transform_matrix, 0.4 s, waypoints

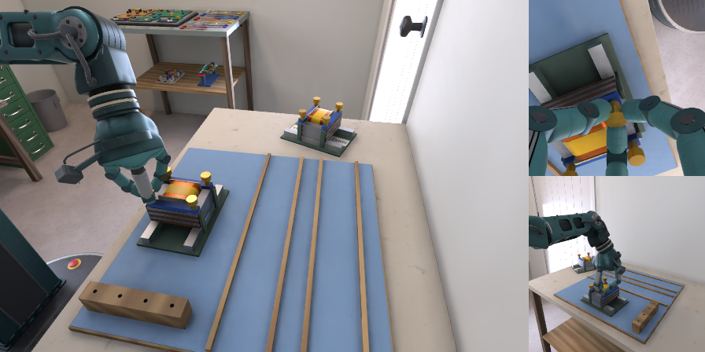R 536 37 103, -9 11 -99, -65 75 14, 11, tips 0 -15 151, 12 7 151, -12 7 151. Base. Camera 839 -286 455, -21 74 -64, 97 25 -3
matrix: -0.756 -0.649 -0.086 0.536 -0.655 0.747 0.113 0.037 -0.009 0.142 -0.990 0.103; gripper: 0.011; thumb: 0.000 -0.015 0.151; index: 0.012 0.007 0.151; middle: -0.012 0.007 0.151
base: 0.000 0.000 0.000

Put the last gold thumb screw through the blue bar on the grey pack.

matrix: -0.960 0.277 0.040 0.537 0.280 0.950 0.135 0.037 -0.001 0.141 -0.990 0.103; gripper: 0.012; thumb: 0.000 0.006 0.139; index: -0.014 -0.011 0.130; middle: 0.014 -0.013 0.129
